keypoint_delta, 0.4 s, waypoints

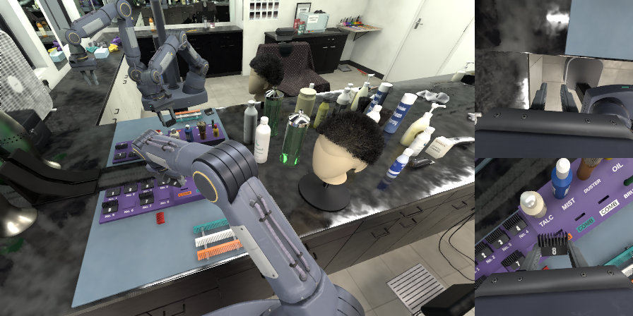R -230 564 492, 7 97 25, 97 0 -25, 49. L -484 441 72, 0 100 0, 96 0 29, 25. Base. Camera 683, 0 67 74, 100 0 0

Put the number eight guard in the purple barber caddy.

R457542497471499464461500535 B500500500
